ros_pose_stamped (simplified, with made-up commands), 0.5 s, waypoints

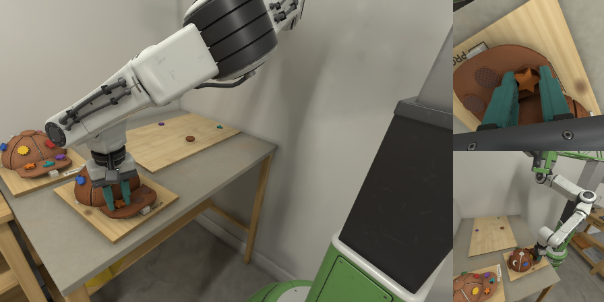R 373 425 902, 0 -1 -100, -2 100 -1, 28. Base. Camera -128 496 1304, 69 -56 -47, -59 -80 8
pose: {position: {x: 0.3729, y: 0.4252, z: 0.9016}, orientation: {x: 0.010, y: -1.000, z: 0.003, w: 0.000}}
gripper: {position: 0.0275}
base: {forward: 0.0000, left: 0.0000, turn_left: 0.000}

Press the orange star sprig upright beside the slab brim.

pose: {position: {x: 0.3744, y: 0.4246, z: 0.9135}, orientation: {x: 0.010, y: -1.000, z: 0.002, w: -0.002}}
gripper: {position: 0.0011}
base: {forward: 0.0001, left: 0.0000, turn_left: 0.000}
